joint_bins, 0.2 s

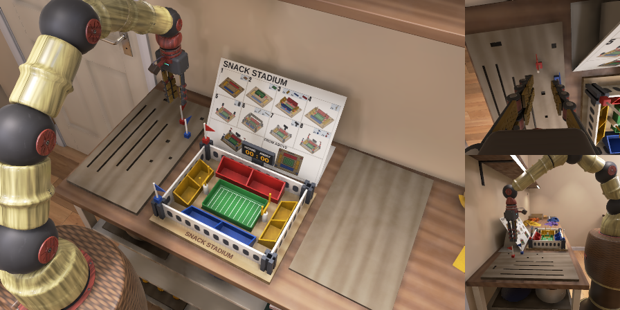R joints -11 30 24 71 0 55 12, 703 131 157, -1 0 -100, -3 -100 0, 33. Torso joints 280. Base. Camera -91 -569 1085, 55 34 -76, 51 -86 -1

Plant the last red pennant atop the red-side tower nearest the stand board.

127 138 125 119 128 131 117 64 128 128 128 128
